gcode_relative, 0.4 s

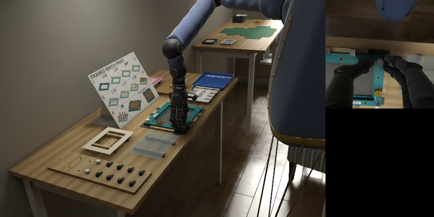R 543 -299 40, -1 0 -100, 20 98 0, 24, tips 0 -26 177, 15 21 178, -15 21 178. Base. Camera 228 1042 773, 26 -87 -43, -96 -26 -6

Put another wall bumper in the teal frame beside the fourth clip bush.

G91 G1 X0.8 Y1.1 Z14.8 A0.0 B0.0 C0.0 S22.9
M100 (thumb) 0.0 4.7 -0.1
